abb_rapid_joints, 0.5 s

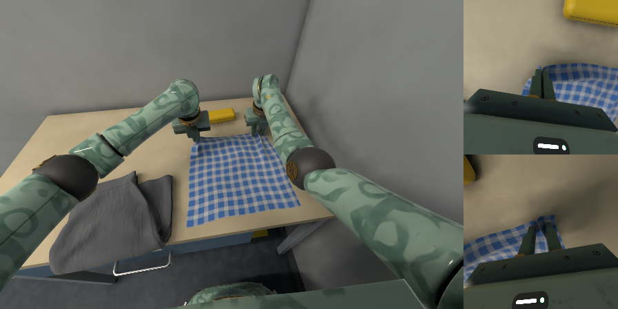R joints 64 -10 4 43 134 111 145, 656 -161 814, 11 0 -99, 6 -100 0, 22. L joints 71 12 -63 72 81 -110 88, 610 76 858, 25 1 -97, 5 -100 1, 2. Torso joints 288. Base. Head -6 52. Camera 160 -7 1317, 62 -6 -78, -10 -100 0
T_ROB_R: MoveAbsJ [63.9,-10.1,4.2,42.8,134.0,111.3,145.2], vmax, fine, tool0;
T_ROB_R: g_MoveTo 22.1;
T_ROB_L: MoveAbsJ [70.9,11.9,-62.7,72.0,80.9,-109.6,88.2], vmax, fine, tool0;
T_ROB_L: g_MoveTo 2.0;
Set_torso [288.4];
Set_base [0.0,0.0,0.0];
Set_head [-5.7,51.7];

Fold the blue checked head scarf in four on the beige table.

T_ROB_R: MoveAbsJ [64.0,-10.5,4.5,41.7,134.0,110.3,146.2], vmax, fine, tool0;
T_ROB_R: g_MoveTo 15.4;
T_ROB_L: MoveAbsJ [70.9,11.8,-62.7,71.8,80.9,-109.6,88.0], vmax, fine, tool0;
T_ROB_L: g_MoveTo 0.0;
Set_base [-0.1,0.0,0.0];
